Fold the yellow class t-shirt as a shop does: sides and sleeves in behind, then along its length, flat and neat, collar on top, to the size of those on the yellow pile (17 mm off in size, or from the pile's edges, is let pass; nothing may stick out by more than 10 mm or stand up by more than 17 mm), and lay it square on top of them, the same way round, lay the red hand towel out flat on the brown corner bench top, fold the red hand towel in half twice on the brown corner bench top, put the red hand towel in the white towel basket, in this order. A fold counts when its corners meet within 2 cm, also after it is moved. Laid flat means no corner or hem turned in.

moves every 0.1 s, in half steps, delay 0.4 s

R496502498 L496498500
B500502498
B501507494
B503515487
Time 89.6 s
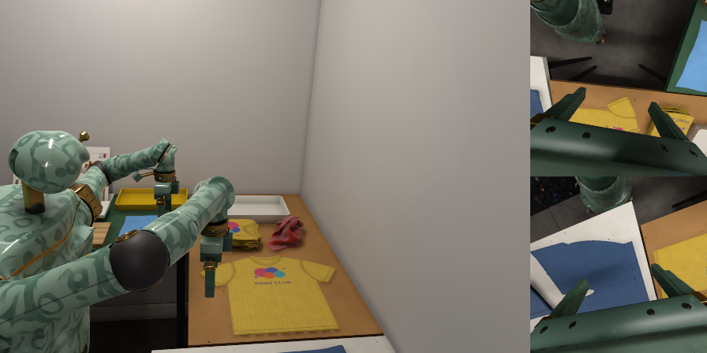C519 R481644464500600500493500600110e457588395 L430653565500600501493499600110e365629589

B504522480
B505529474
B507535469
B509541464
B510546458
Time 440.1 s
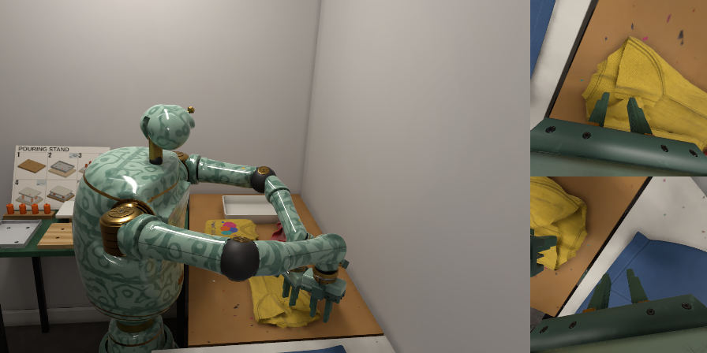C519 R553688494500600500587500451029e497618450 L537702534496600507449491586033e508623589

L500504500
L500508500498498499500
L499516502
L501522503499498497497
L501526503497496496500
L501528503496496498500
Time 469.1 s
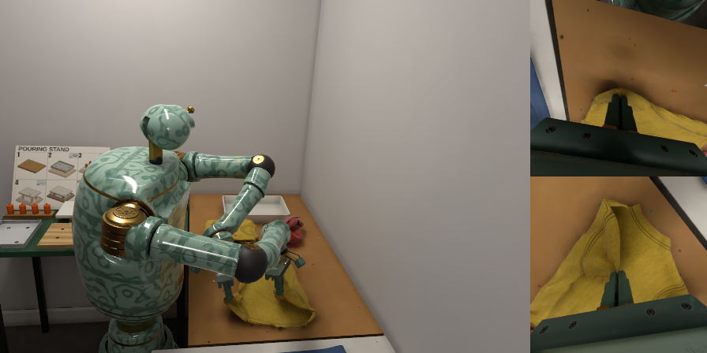C519 R528705542514599502464507407003e502635472 L491703531520598504481500598003e506610582

R496516500
R498510499
hold
hold
hold
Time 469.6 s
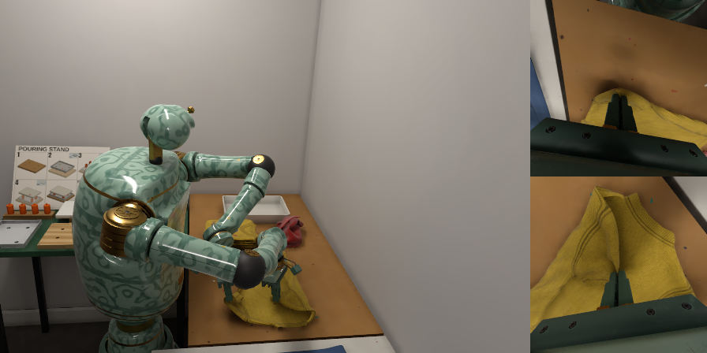C519 R525712542513599502463507407003e501639472 L491703531520598504481500598003e506610582

R496500503
R494500504
R492500503501502503500
R491500505500502504500
R491502505498500504500
R491502505498500504500
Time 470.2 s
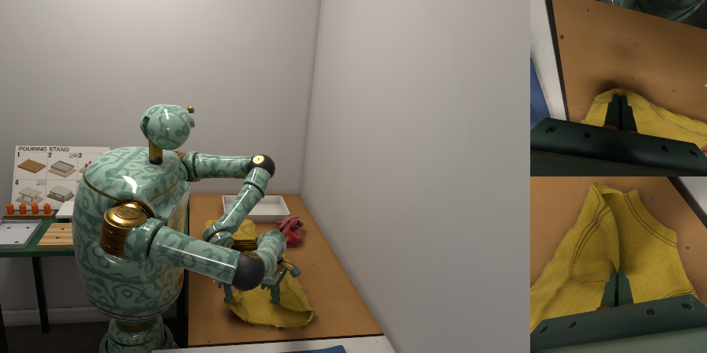C519 R525713542514599502463507407003e501640473 L491703531520598504481500598003e506610582

R494502504500500504500
R495504502503500504500
R496508500503500504500
R497510501503500504500
R497508501503498504500
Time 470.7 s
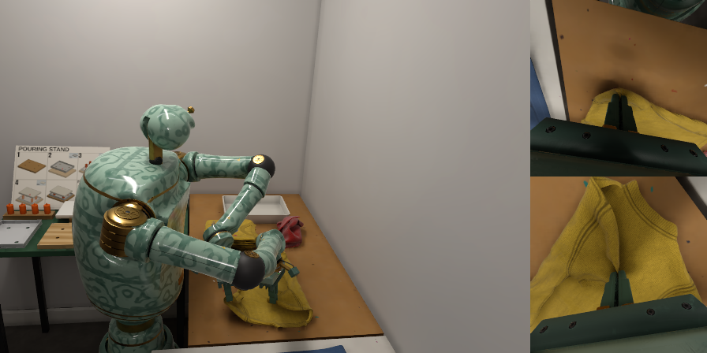C519 R523713543510599502462505408003e501640474 L491703531520598504481500598003e506610582

R497504501503500504505
R498502499501500503500
R497500496500500504507
R496498494499500506500
R496498494496500507506
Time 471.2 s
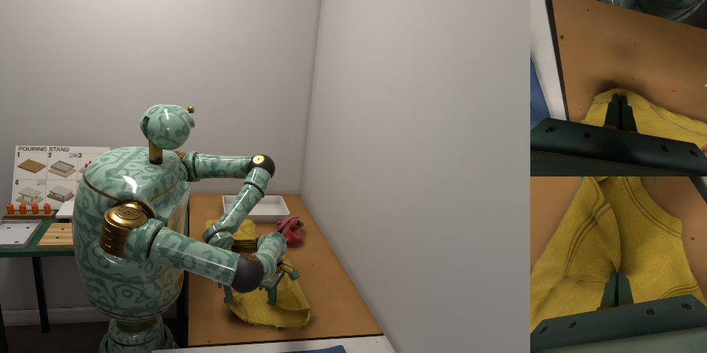C519 R522715543507600504463506407004e500642473 L491703531520598504481500598003e506610582

R498498495495500506500
R498498495493500505504
R496498494492500503500
R496498494492500503500
R496498494495500502500
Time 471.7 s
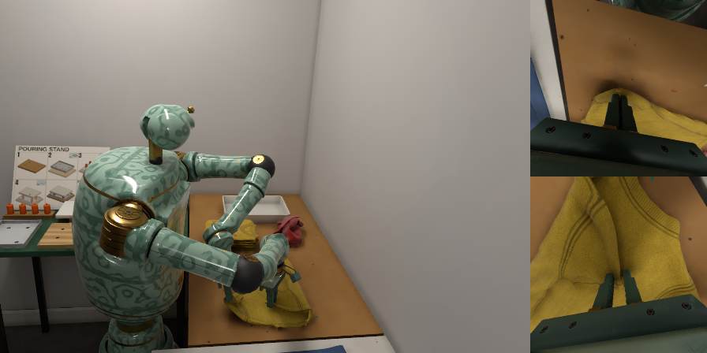C519 R522716542502600503462504408018e501642473 L491703531520598504481500598003e506610582

R495500493495500502500
R495500491
R497500492
R496502494497500501500
R497504496
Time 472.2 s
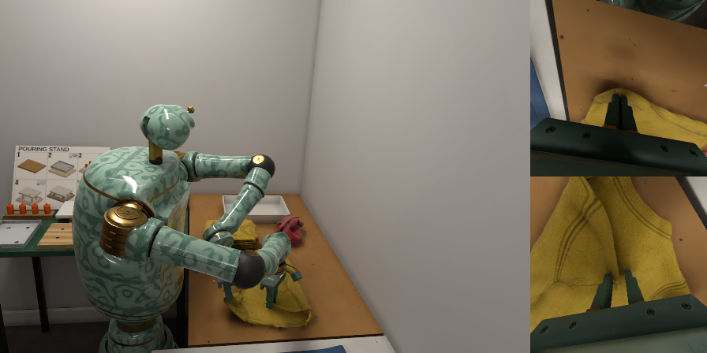C519 R521715541499600497462497407022e501641476 L491703531520598504481500598003e506610582

R499502497497500501500
hold
R498498499
R498494499
R498486499503500499500
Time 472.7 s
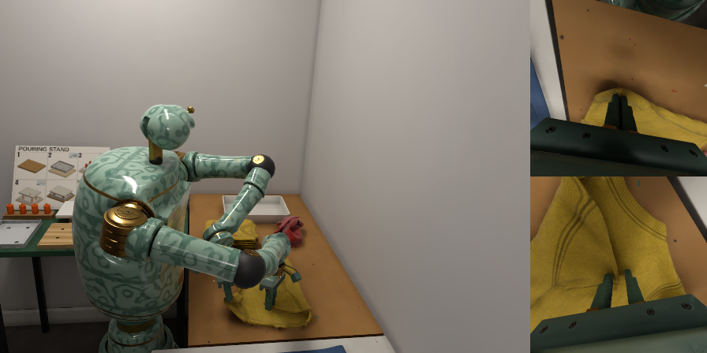C519 R520716539498600494462494408022e501640476 L491703531520598504481500598003e506610582

R498480499505500498500
R500478500
R502476501503500499500
R503474504503498499500
R507474504503494499500
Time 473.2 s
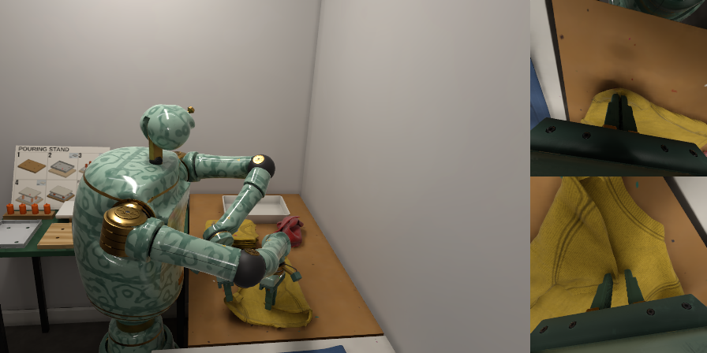C519 R520715539498600494462494408022e501639475 L491703531520598504481500598003e506610582

R515470505503490499500
R525466508503486499503
R530464511500482500500
R532464512500480500500
R534466512503480499500
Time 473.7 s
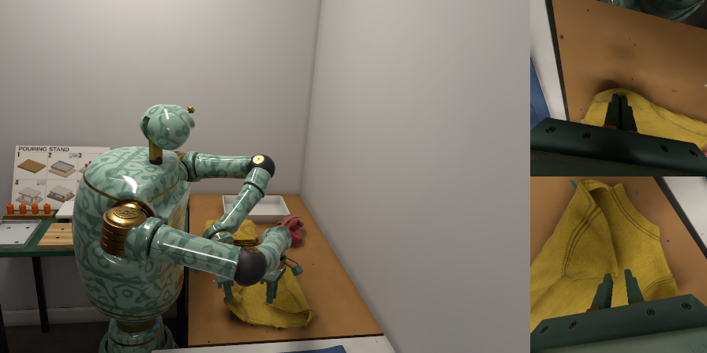C519 R522708539499600498465498406022e502635473 L491703531520598504481500598003e506610582

R534466512503482499500
R530470511500482500500
R527474509501484498500
R519484507501488498500
R513488504
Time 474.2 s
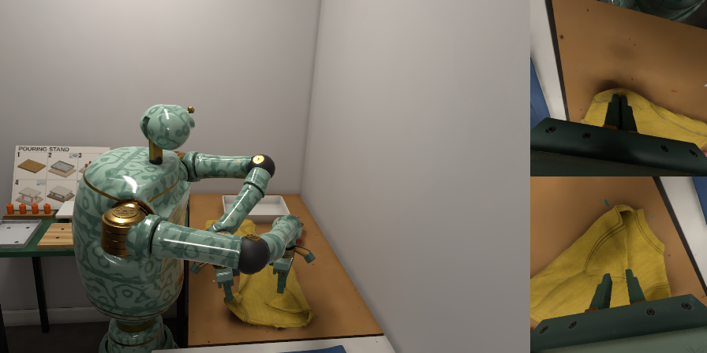C519 R530699542500600499480499402025e503630476 L491703531520598504481500598003e506610582

R505494503500498500500
hold
hold
R502498496500498500500
R503498495500494500500
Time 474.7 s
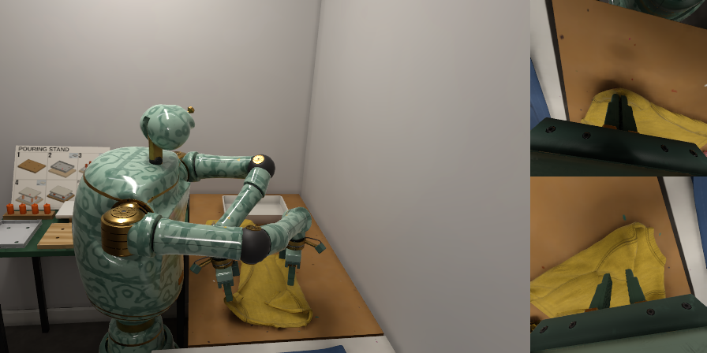C519 R536693544500600500492500400025e503626481 L491703531520598504481500598003e506610582

R507498490500490500500
R509496487500488500500
R513494482500486500500
R515496478500482500500
R517496475500476500500
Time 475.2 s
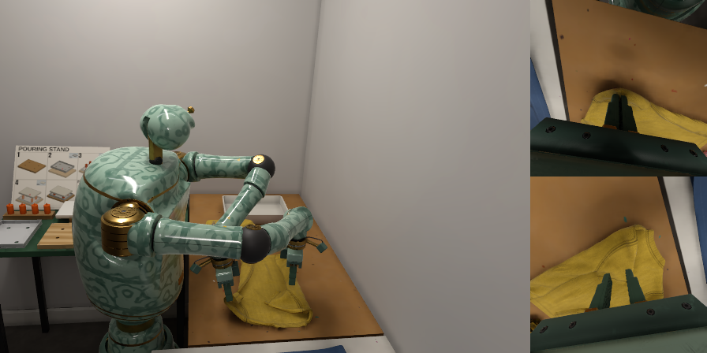C519 R537693543500600500495500400025e503625481 L491703531520598504481500598003e506610582

R520494472500474500500
R522492469500472500500
R524492465500470500500
R527492464500468500500 L500496500
R528492462500468500500 L503492499
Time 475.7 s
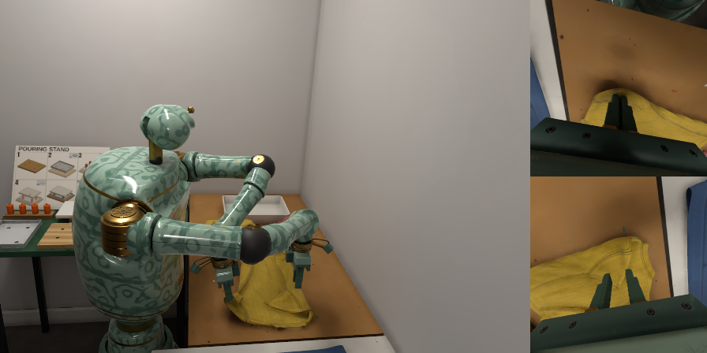C519 R542692537500600500515500401025e503624477 L491703531520598504481500598003e506610582

R528492462500466500500 L506488501499498502500
R528492461500464500500 L511484501
R529492459500462500500 L513480502499496502500
R529492459500464500500 L513476500498496504500
R529492459500464500500 L517476502498496504500
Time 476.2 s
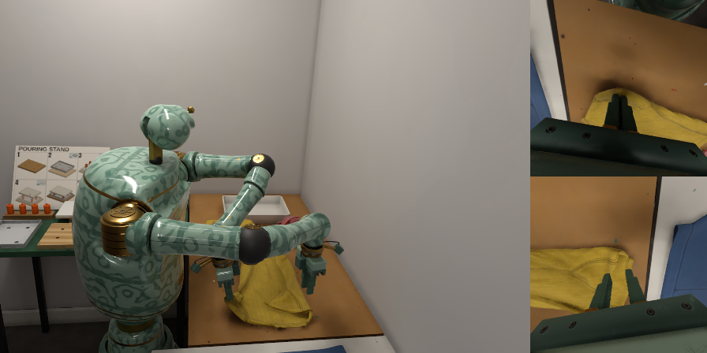C519 R549690527500600500544500410025e503621473 L491701531520598504481500598003e506609583

R528492461498464499500 L519476503498496504500
R529492463499464497500 L519474503498496504500
R527492464501466498500 L519474503498496504500
R527492464500468500500 L521478504498494504500
R527492464500468500500 L521480504498494504500
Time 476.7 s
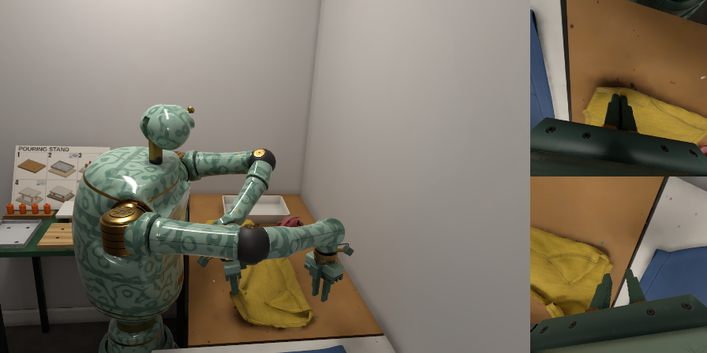C519 R557689517499600500570500428025e503620471 L495696531517598503477501597003e506607587

R522494469500470500500 L522482504500496504500
R520494470500474500500 L525484503500496504500
R520494474498476499500 L525484503499494506500
R517494479498480499500 L527484504496494507500
R513494482500482500500 L530484506496494507500
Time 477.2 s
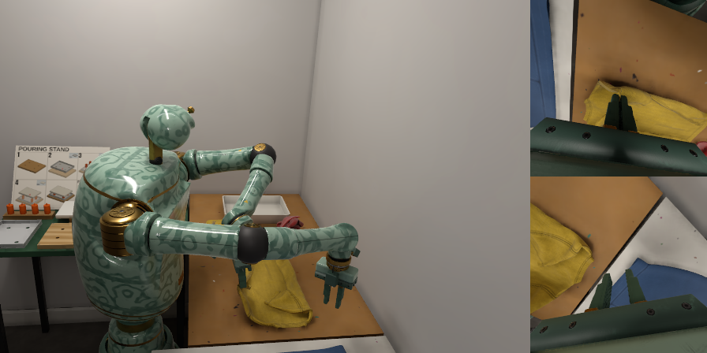C519 R565687506500600500590500456025e503620471 L501690532513599502472501596003e506603593

R510496485500486500500 L532486507498494508500
R508498488500490500500 L533488505498494508500
R504498493500494500500 L535490506498494508500
R501498498 L535492506499492506500
L535496506499492506500
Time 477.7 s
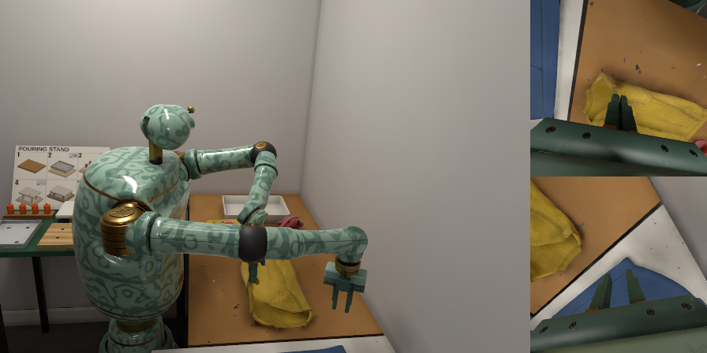C519 R569686501500600500596500473025e503620473 L509686534506600501467501594003e507604599

L537500507499492506500
L538504508499492506500
L541508507500490504500
L541512507500490504500
L542514510498490504500
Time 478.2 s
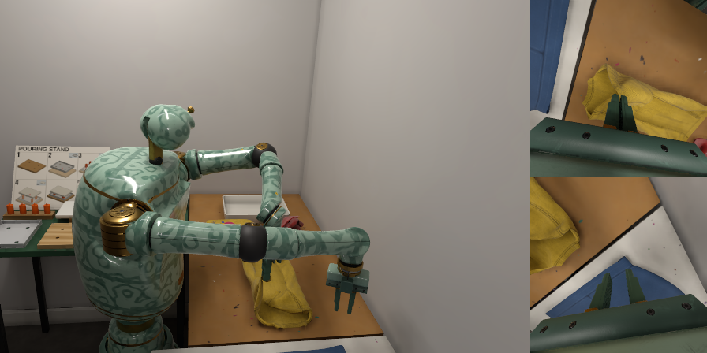C519 R570686500500600500597500475025e503620474 L518684536500600500461500592003e507606602

L540518509498490504500
L536518509501490503500
L530518506501490503500
L527518504500492500500
L524520505500494500500
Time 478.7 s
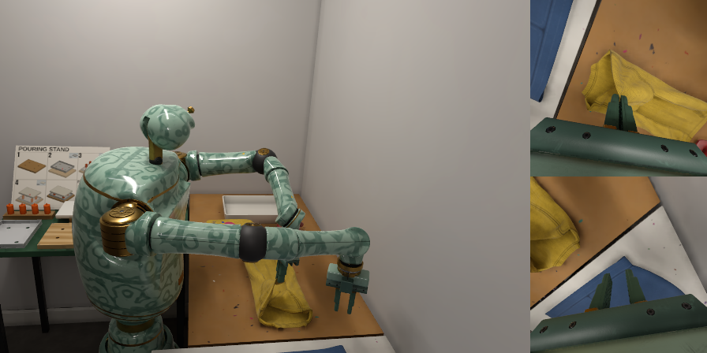C519 R570686500500600500597500475025e503620474 L530687538495600499453499588003e508611602

L521520506500494500500
L520522505500492500500
L518524504501494498500
L518524504501494498500
L516524504500494500500
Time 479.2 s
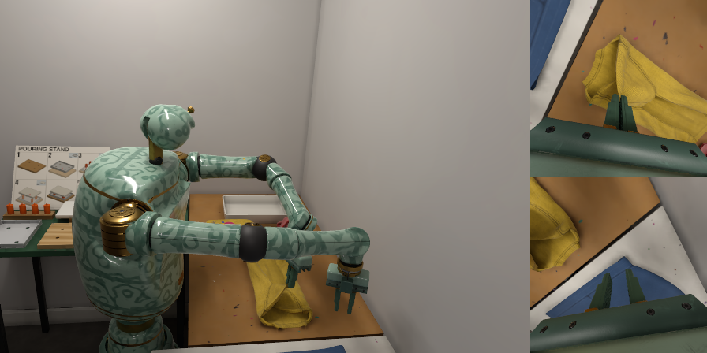C519 R570686500500600500597500475025e503620474 L538693540493600499447497585003e509616600

L514524503500494500500
L512524504
L512524504501496498500
L512524504501494498500
L510526503
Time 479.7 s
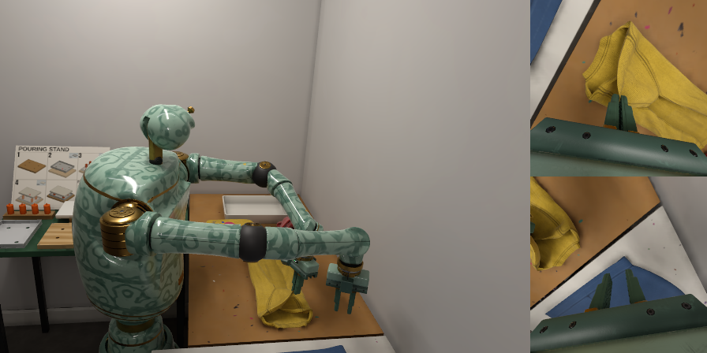C519 R570686500500600500597500475025e503620474 L543699541493600499442497582003e509621598

L509524504499496497500
L507524504
L505518503501496498500
L504512502
L502506501
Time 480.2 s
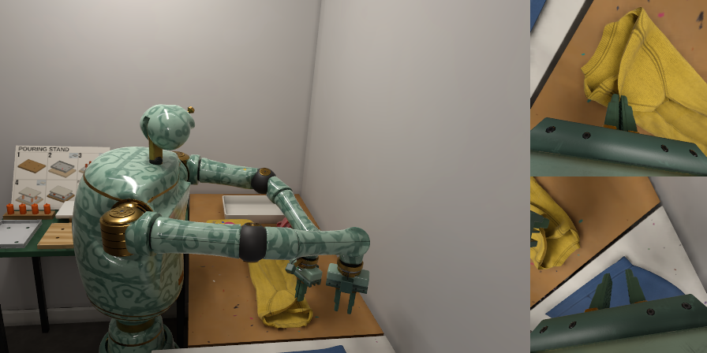C519 R570686500500600500597500475025e503620474 L546706542494600499439497579003e509627596

hold
hold
hold
L500500500499500497500
L500504500498500495500
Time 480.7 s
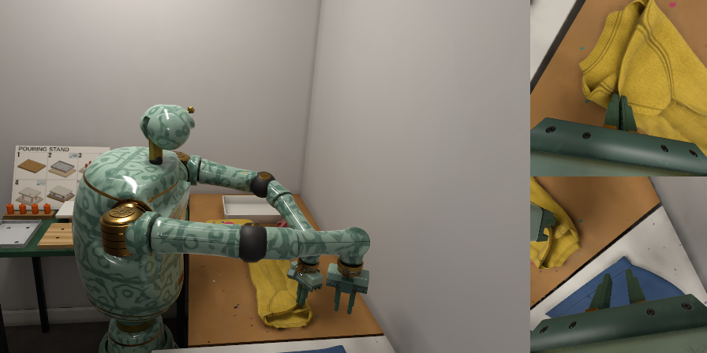C519 R570686500500600500597500475025e503620474 L547710543495600499438497578003e508630595

L500508500497498492500
L500510500497498492500
L502510501499500493500
L502508501498500495500
hold
L500500500499500497510
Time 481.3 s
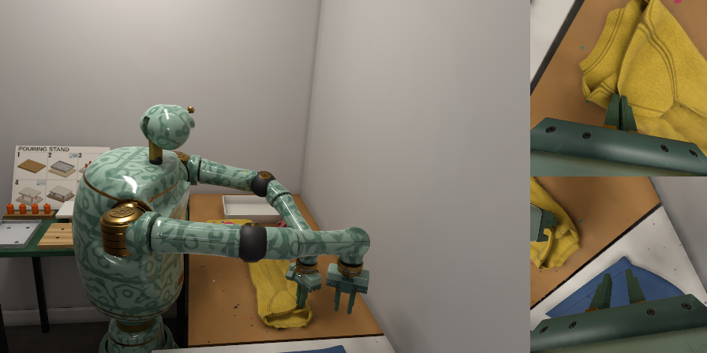C519 R570686500500600500597500475025e503620474 L548712543500600498437502578003e509630597

L501498498497500496506
L502498496496500496504
L505498494494500495500
L506498492492500494514
L506498492492498494500
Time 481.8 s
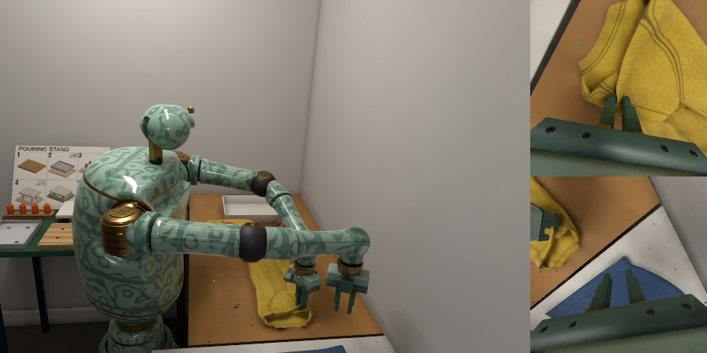C519 R570686500500600500597500475025e503620474 L548713543503600497438504578012e509630598

L505498494495498497506
L504496493496500498500
L504496493
L502492496499500497500
L498488499
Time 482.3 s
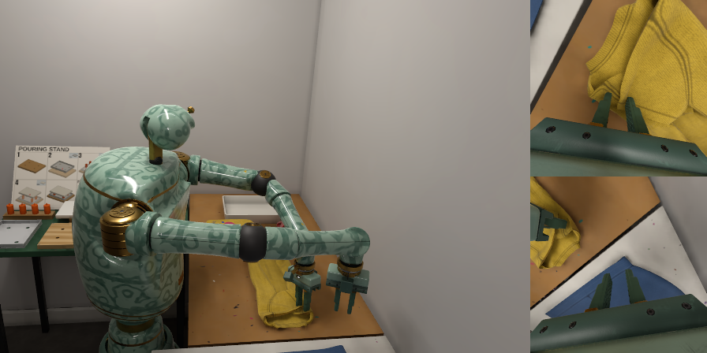C519 R570686500500600500597500475025e503620474 L550713541508599491438512577032e509630600

L499480502
L500476500
L500472500
L498472499
L498482499
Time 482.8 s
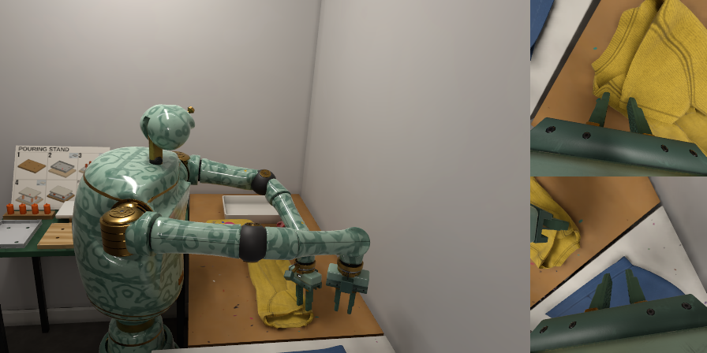C519 R570686500500600500597500475025e503620474 L550711540509599489438514577032e509630601

L499494502
hold
hold
L494482508502502501500
L489464517504504502500
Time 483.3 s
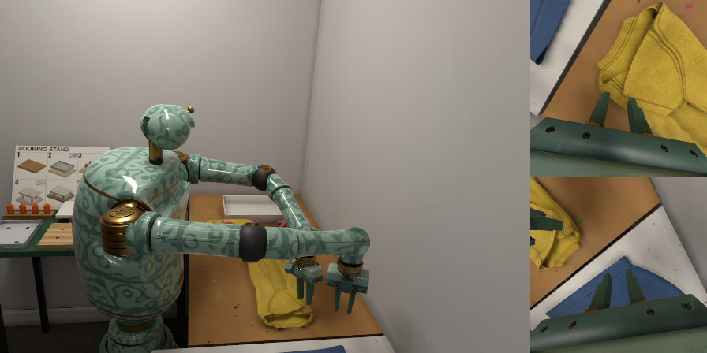C519 R570686500500600500597500475025e503620474 L550705540509599489438514577032e509626602

L485452530506508505500
L479450543510510507500
L473450549512510508500
L471452555512512508500e493456537
L471460555508512506500e489460544
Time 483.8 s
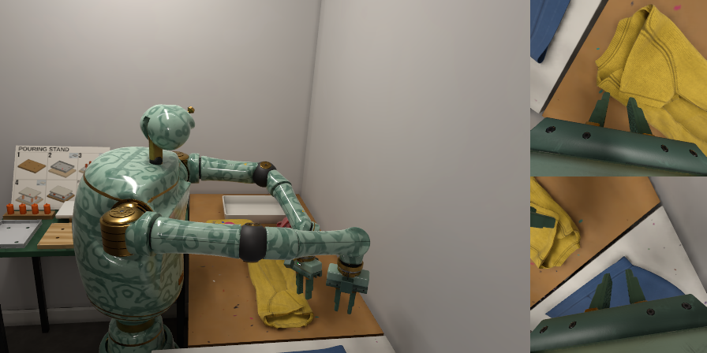C519 R570686500500600500597500475025e503620474 L549701543508599491439512579032e509623604

L472468553507512504500
L472478551504514502500
L471484550502514501500
L469488554502514501500
L465488556502516501500
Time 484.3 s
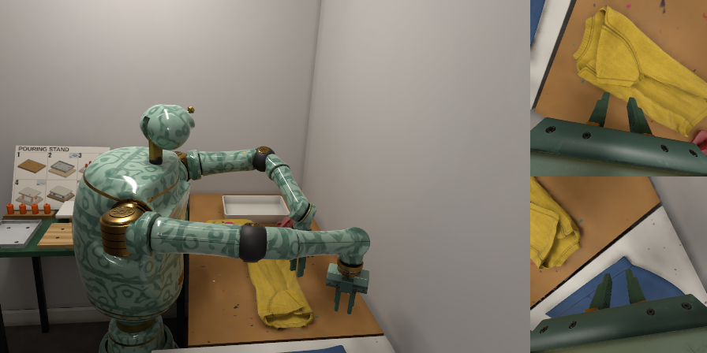C519 R570686500500600500597500475025e503620474 L541688557501600499448501585032e507611616

L465488556500516500500
L465490556500516500500
L465492556502518501500
L465492552502518501500
L467494548502516501500
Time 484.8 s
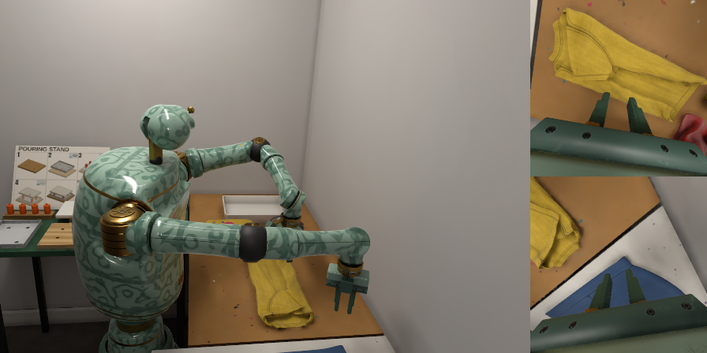C519 R570686500500600500597500475025e503620474 L533685570501600500459501591032e502608629

L471494546500514500500
L474494539500512500500
L478496531502510501500
L485498522502508501500
L491498513
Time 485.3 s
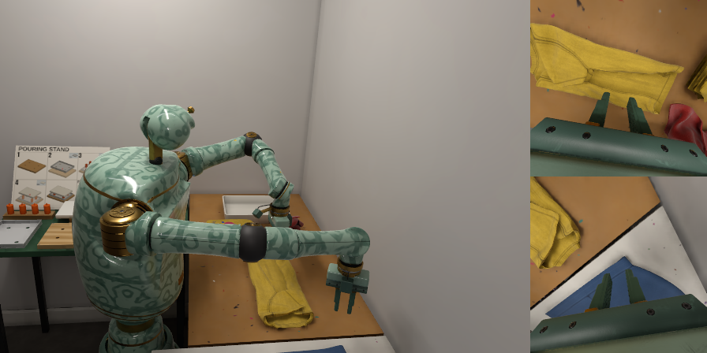C519 R570686500500600500597500475025e503620474 L523683584500600500474500597032e494608644

L495498506500502500500
hold
hold
hold
L499500502500502500500
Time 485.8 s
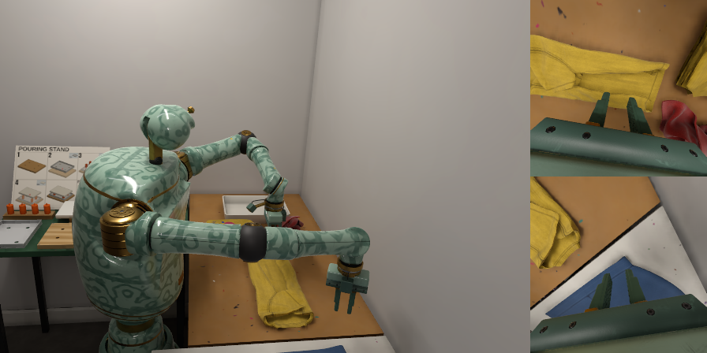C519 R570686500500600500597500475025e503620474 L519682590500600500481500598032e489608651

L498500504500504500500
L496502503500508500500
L496504504500510500500
L496506507500514500500
L496506509500518500500
L494508508500520500500
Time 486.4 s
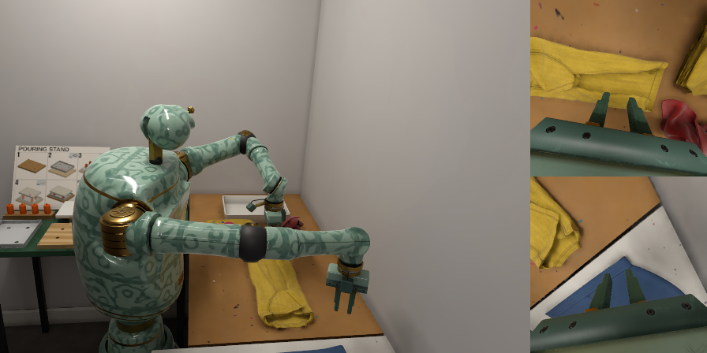C519 R570686500500600500597500475025e503620474 L519683591500600500483500599032e488608652

L493510510500522500500
L494512513500526500500
L493512514501528498500
L493514514501530498500
L491514513500530500500
